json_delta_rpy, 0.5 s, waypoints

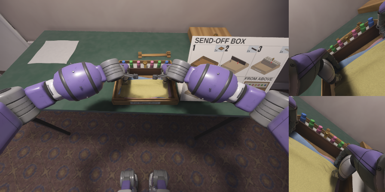R 564 -109 815, 8 0 -100, 100 0 8, 19, tips 15 30 124, 21 65 125, 4 64 125, -13 63 122. L 566 99 815, 8 0 -100, -100 0 -8, 20, tips 15 -30 124, 21 -65 125, 4 -64 125, -13 -63 122. Base. Head 0 58. Camera 157 0 1295, 53 0 -85, 0 -100 0

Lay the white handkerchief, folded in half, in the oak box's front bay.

{"right": {"position": {"x": -19.8, "y": 1.0, "z": 78.0}, "rotation": {"roll": 0.1, "pitch": 4.2, "yaw": 0.3}, "grip": 0.19, "thumb": {"thumb_x": 0.4, "thumb_y": -0.3, "thumb_z": 0.0}, "index": {"index_x": -0.2, "index_y": -0.9, "index_z": -0.1}, "middle": {"middle_x": 0.3, "middle_y": 0.1, "middle_z": 0.1}, "ring": {"ring_x": 0.0, "ring_y": 0.4, "ring_z": -0.1}}, "left": {"position": {"x": -22.2, "y": 1.6, "z": 77.3}, "rotation": {"roll": 0.0, "pitch": 4.4, "yaw": 0.1}, "grip": 0.19, "thumb": {"thumb_x": -0.1, "thumb_y": -0.1, "thumb_z": 0.2}, "index": {"index_x": 0.0, "index_y": 2.0, "index_z": 0.0}, "middle": {"middle_x": 0.0, "middle_y": 0.7, "middle_z": 0.3}, "ring": {"ring_x": 0.0, "ring_y": -0.9, "ring_z": 0.0}}, "base": {"forward": 0.0, "left": 0.1, "turn_left": 0.0}}
